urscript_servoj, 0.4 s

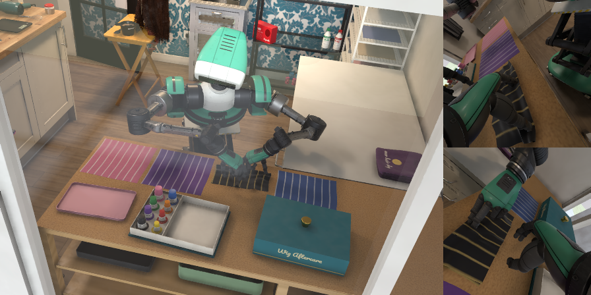R joints 118 35 -84 93 106 -63 -16, 575 -1 875, 1 0 -100, 29 96 1, 49, tips 15 15 124, 23 78 125, 6 79 126, -10 40 66, -22 39 60. L joints 89 49 -57 107 109 -88 -51, 482 110 820, 0 3 -100, 29 96 2, 96, tips 15 9 124, 24 -104 125, 6 -103 126, -10 -40 66, -22 -39 60. Torso joints 87. Base. Camera 1880 -330 1993, -79 17 -59, 16 99 7
servoj([2.0568, 0.6188, -1.4716, 1.6265, 1.8463, -1.1035, -0.2774]) # right
rq_move(126) # right
set_thumb([0.015, 0.015, 0.124]) # right
set_index([0.023, 0.078, 0.125]) # right
set_middle([0.006, 0.079, 0.126]) # right
set_ring([-0.010, 0.040, 0.066]) # right
set_little([-0.022, 0.039, 0.060]) # right
servoj([1.5453, 0.8615, -0.9905, 1.8624, 1.9066, -1.5299, -0.8873]) # left
rq_move(0) # left
set_thumb([0.015, 0.009, 0.124]) # left
set_index([0.024, -0.104, 0.125]) # left
set_middle([0.006, -0.103, 0.126]) # left
set_ring([-0.010, -0.040, 0.066]) # left
set_little([-0.022, -0.039, 0.060]) # left
set_torso([0.087])
set_base([0.000, 0.000, 0.0000])

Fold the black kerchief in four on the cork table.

set_index([0.023, 0.078, 0.126]) # right
set_little([-0.021, 0.039, 0.059]) # right
servoj([1.5559, 0.8698, -1.0149, 1.8625, 1.9121, -1.5132, -0.8960]) # left
rq_move(1) # left
set_middle([0.006, -0.103, 0.125]) # left
set_little([-0.021, -0.039, 0.060]) # left
set_base([0.000, 0.000, 0.0002])
